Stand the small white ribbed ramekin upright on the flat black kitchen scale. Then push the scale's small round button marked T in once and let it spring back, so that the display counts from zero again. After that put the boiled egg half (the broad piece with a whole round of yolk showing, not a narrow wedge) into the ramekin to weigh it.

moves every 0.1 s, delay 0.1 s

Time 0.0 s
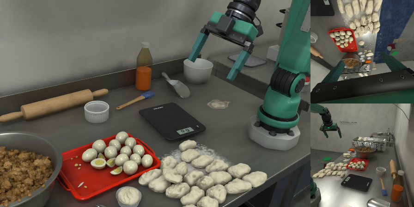C529 R538572430459586470568507427110

hold
R497501503502497502500
R491504508505492505500
R482508518508487509500
R472512527511485512500
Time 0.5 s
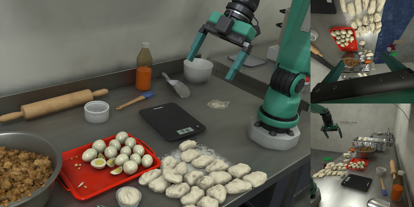C529 R536573432458586471573513433110

R465515534513484514500
R460518539516482516500
R459520541519480517500
R458522542521478517500
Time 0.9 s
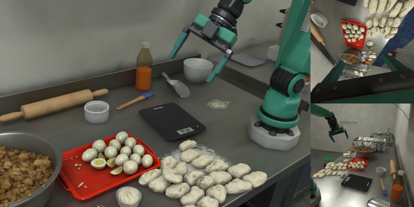C529 R525578442450583475580532449110

R459524542524476516500
R459525542527474516500
R460527541529472516500
R461528540531471515500
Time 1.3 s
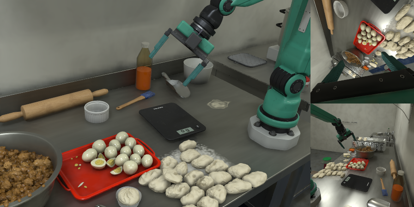C529 R511587457440578482580559490110

R462530540533470514500
R463531540534470513500
R463533539535470512500
R464533538535471511500
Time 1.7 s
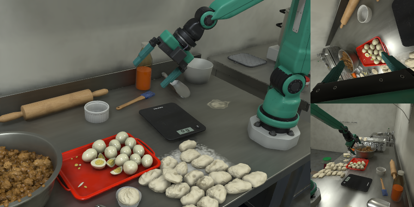C529 R498597469434574490566564540110

R464534537535471510500
R465535537535472509500
R465536537534474508500
R466536537533476507500
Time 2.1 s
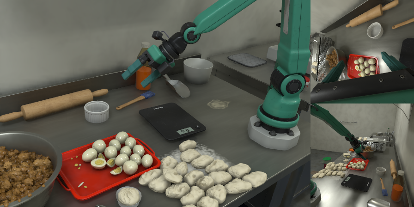C529 R487608481429570496540545579110

R466536536532478507500
R466536535530480506500
R467536535527483505500
R468535534524486505500
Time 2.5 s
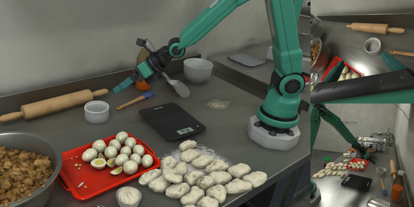C529 R476620492425566502517516597110

R472531530518490504500
R478525523511495503500
R486516516505499502500
R493509509
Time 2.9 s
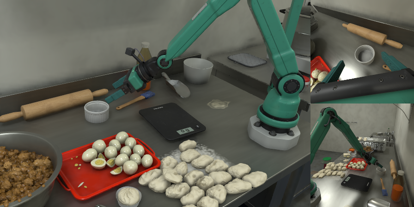C529 R468629500422562507509500600110

hold
hold
hold
R499501500
R496507500500500499500
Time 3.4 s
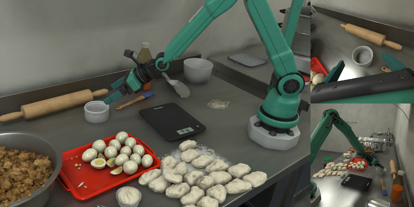C529 R467630501422562507509500600110

R491515500500500498500
R484526500499500497500
R477533500499500497500
R474534501
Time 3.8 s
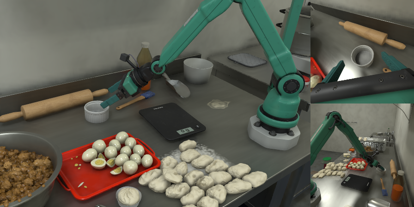C529 R463637502423564507509500600110

R473531501500500498500
R475525502
R479519501
R487512501
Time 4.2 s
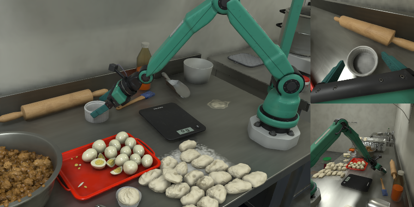C529 R454646502425565507509500600110

hold
R498502500
R499500500500500500474
R500500500
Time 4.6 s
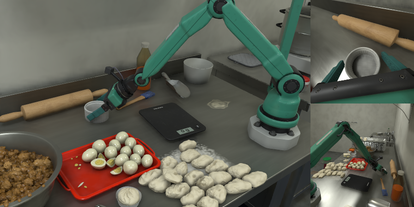C529 R453647502425565507509500600110

R500500500
hold
R500499500
R501494500
R503487500500500500495
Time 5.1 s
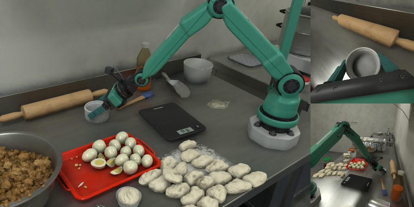C529 R453647502425565507509500600087

R505476500
R507469501
R507469501
R506474501
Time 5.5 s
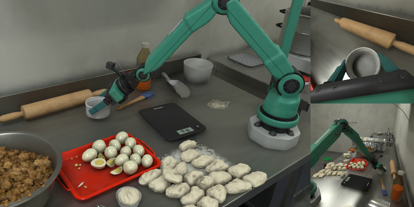C529 R454640502425565507509500600087

R504485500
hold
hold
R500499500
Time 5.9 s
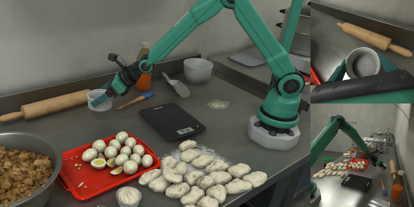C529 R456635502425565507509500600087

R500499500500500501500
hold
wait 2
R507495501
R517491501500500499500
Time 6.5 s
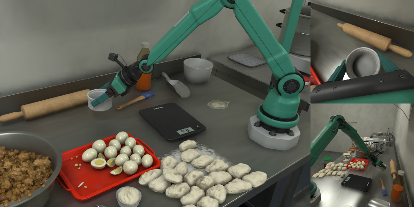C529 R456635502424565507509500600087

R533485502500501499500
R547482503500501498500
R560485504500502498500
R568490504500502497500
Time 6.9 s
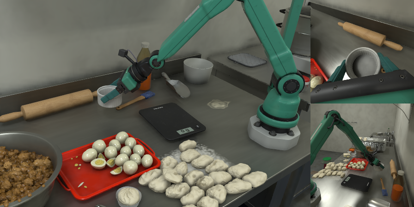C529 R467630503425566508510500599087

R572496504499503497500
R573499504499503497500
R573503504499503497500
R570508504500503497500
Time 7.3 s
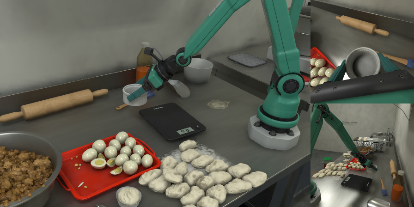C529 R490628504427568509513500599087

R560518504500503497500
R547527503
R531532502
R518531501
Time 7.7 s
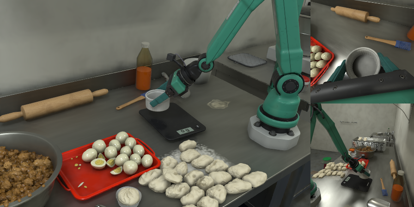C529 R510636505429570512516500599087

R509525500
R504517500
R502509500
R501504500
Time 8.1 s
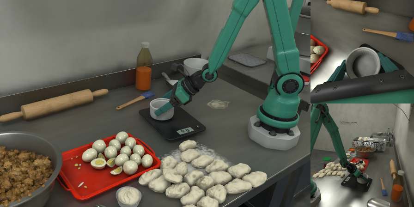C529 R512642505429570512516500599087

hold
hold
hold
R500501500500500499522
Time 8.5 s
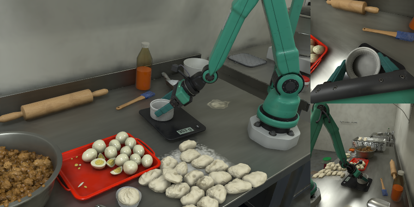C529 R512643505429570512516500599087

hold
hold
hold
R501499500
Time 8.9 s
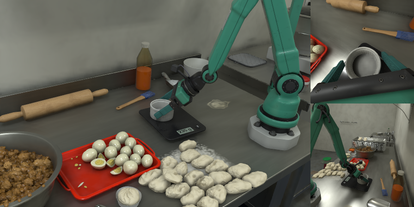C529 R512643505430570512516500599109

R504495500499500497500
R508490499499500493500
R516483496497500486500
R525479492497499479500
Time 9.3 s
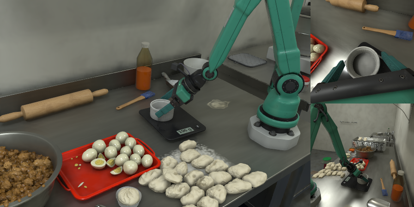C529 R515640504435575511516500599109

R536483486496498474500
R544491481496496471460
R551502475496494470460
R554510472497493470460
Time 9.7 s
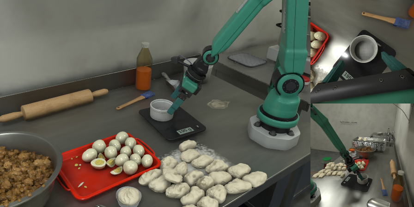C529 R528637499460592505513500599106

R554517472498492472460
R549521474498492474460
R538523480499493480460
R526521486500495486460
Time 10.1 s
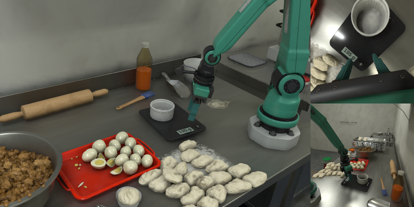C529 R542642491486599501505500600048

R514515492500497492462
hold
hold
hold
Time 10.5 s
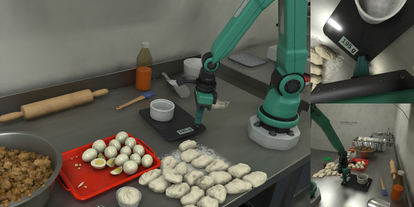C529 R547646489495600500502500600000

hold
R500501500
R501503500
R501506499
R501507499
R500507499
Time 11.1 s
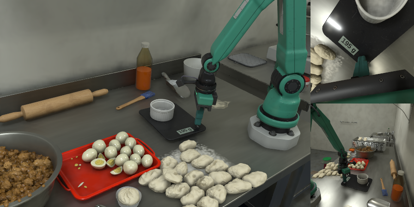C529 R547647488495600500502500600000

R500506500
R500505500
R500504500
R500503500
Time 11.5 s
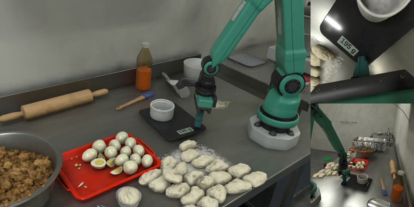C529 R547649488495600500502500600000

R500503500
R500504500
R500500500
hold
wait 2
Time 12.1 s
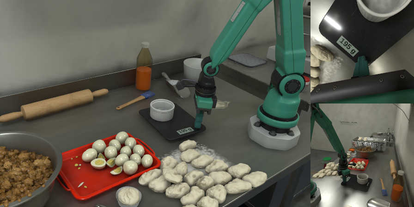C529 R547650488495600500502500600000

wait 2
R500500500
R500496500
R500490500
R500482500
R500477500
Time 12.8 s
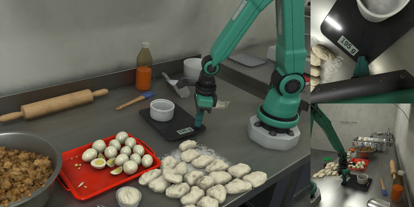C529 R547647488495600500502500600000

R500481500
hold
R500497500500499500500
hold
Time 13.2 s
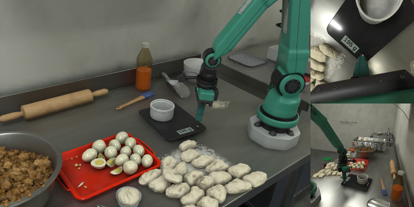C529 R547642488495600500501500600000

hold
hold
R496498497500498500500
R491496494500495501510
R483492488500489501508
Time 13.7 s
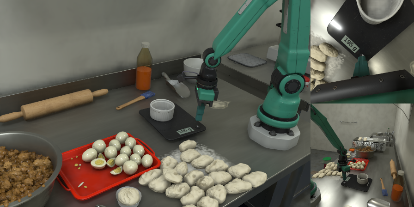C529 R547642488495600500500500600000

R476490482500484501510
R469488477501480501500
R465487474501478501506
R462487471501477502500
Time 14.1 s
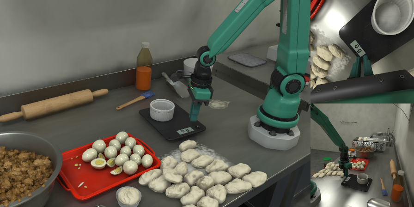C529 R539639482494600500482499598016

R461488470501477502505
R459490469501477502500
R458492469501477502506
R457494467501477502500
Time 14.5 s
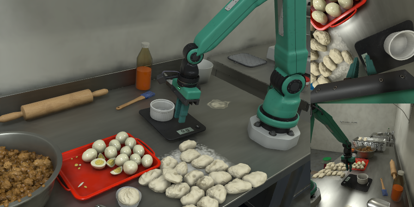C529 R526635473492600499457498590027

R456496466501477502506
R455497466501477503500
R454498466501477503506
R453499465501477503500
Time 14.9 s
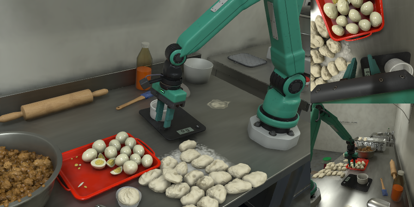C529 R513634463491600498437496578033

R453501464501477503506
R452502463501477503500
R451502463501477503507
R450503462501477503500
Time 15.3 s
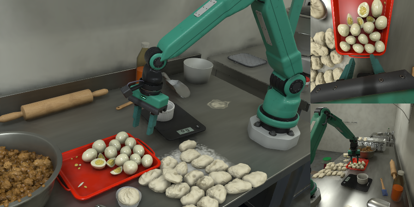C529 R495634450489599496417492556052

R450505462502477503506
R451507463502478503500
R454508465501479503500
R462508472501484503500
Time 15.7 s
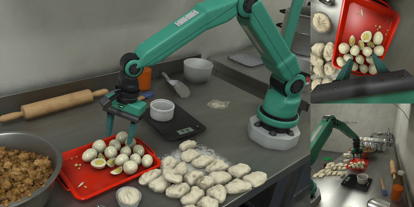C529 R478635438487599495406489532058

R472506479501488503500
R484504488500493502500
R493502494500497501503
hold
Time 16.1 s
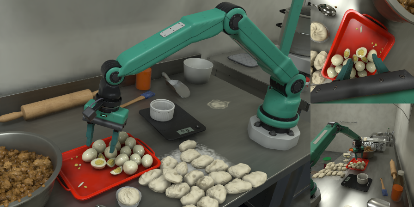C529 R470637432485599494403487519058

hold
hold
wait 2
R500505497500499500487
R499511494500499499500
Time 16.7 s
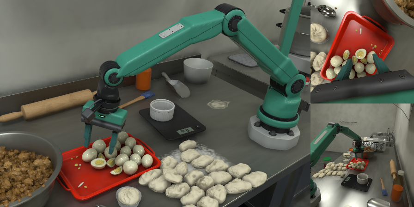C529 R469638431485599494403486519061

R499519491501498499500
R498524490501498498500
R498526491
R498525494
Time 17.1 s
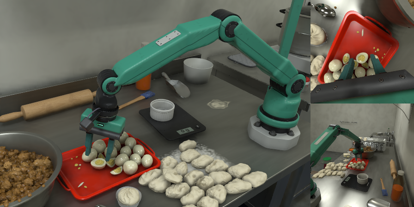C529 R469645428487599495402488517048

R498521497
R498518499
R499512503
R500508506500501501500
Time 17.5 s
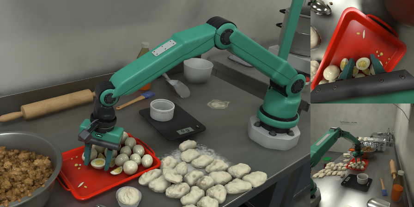C529 R468650427487599495402488517048

hold
hold
hold
R500500501500500500483
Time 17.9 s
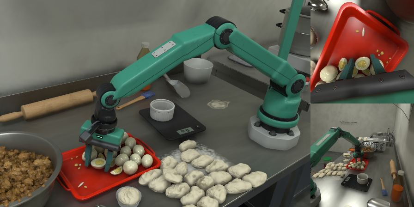C529 R468652429487599495402488517048

hold
hold
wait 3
R500500500
R500494500
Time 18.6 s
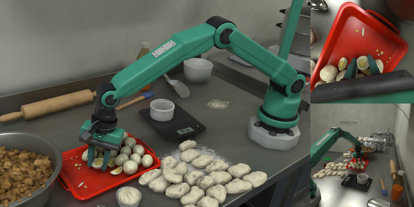C529 R468652429487599495402488517032

R500486500
R500475500
R500467500
R500467500
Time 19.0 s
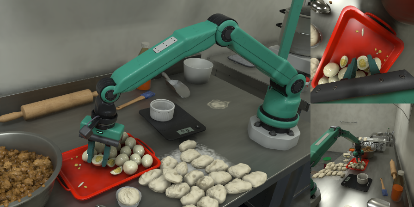C529 R468645429487599495402488517032

R500473500
R500483500
hold
hold
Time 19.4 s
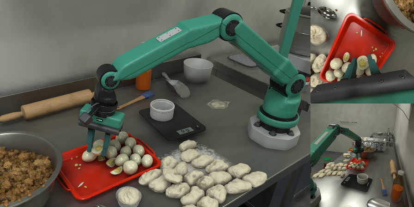C529 R468638429487599495402488517032

hold
hold
R504497506500501499500
R509493514500502499500
R517487528500504499500
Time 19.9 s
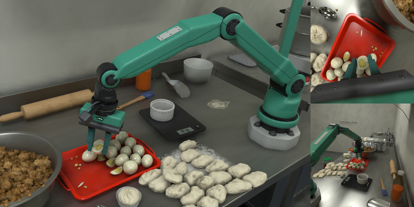C529 R469638430487599495402488518032

R525483540500506499500
R532482551500508499500
R535483557500509499500
R537487560500510499500
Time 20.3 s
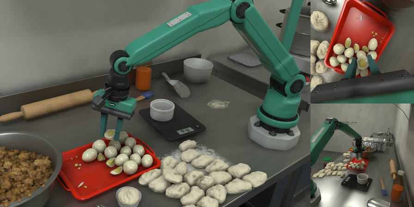C529 R479632445487599496404489526032

R538490562500510499500
R539494563500511499500
R539497563500512499500
R539500563500513498500
